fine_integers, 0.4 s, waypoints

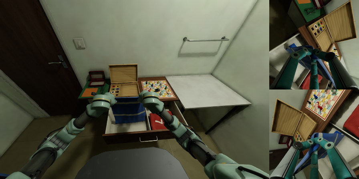R 585 -111 372, 77 0 -64, -64 0 -77, 0, tips 0 -3 147, 6 4 149, -11 8 148. L 583 126 371, 76 1 -64, 64 0 76, 2, tips 0 4 147, 7 -8 147, -10 -6 147. Base. Head -5 40. Camera 111 -7 847, 76 -7 -65, -9 -100 0
58483,-11101,37155,-16988,16984,-7952,5,0,-341,14656,601,352,14890,-1100,816,14803,58326,12594,37110,16989,17098,7960,182,0,369,14670,748,-830,14684,-995,-645,14670,0,0,0,-863,6995

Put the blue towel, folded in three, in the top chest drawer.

56255,-11184,34831,-17286,17252,-7725,5509,0,2917,11986,-3653,-2099,10115,3008,-1735,10669,56106,12603,34796,17269,17366,7638,4853,0,-2982,11987,-3031,1746,10641,2816,1662,10760,0,8,0,-857,7005
